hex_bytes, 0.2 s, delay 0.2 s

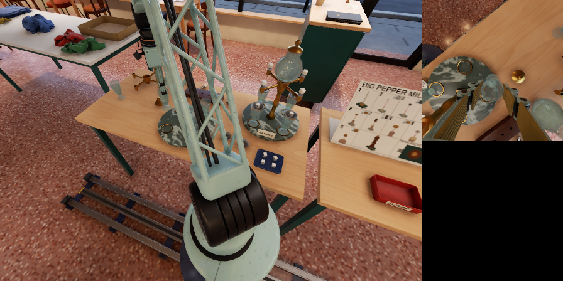R -257 557 782, -2 100 0, -37 -1 93, 56. Base. Camera 727, 0 78 62, 100 0 0

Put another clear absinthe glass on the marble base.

6F37D3841800800800B61800800800
